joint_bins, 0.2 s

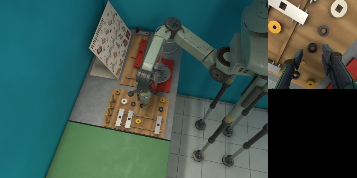R joints 32 104 -87 114 -76 87 52, 623 194 860, 0 0 -100, 50 -86 0, 44. Torso joints 608. Base. Camera 534 832 2009, 11 -52 -84, -98 -21 0

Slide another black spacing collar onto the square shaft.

127 124 121 130 122 123 130 94 128 128 128 128
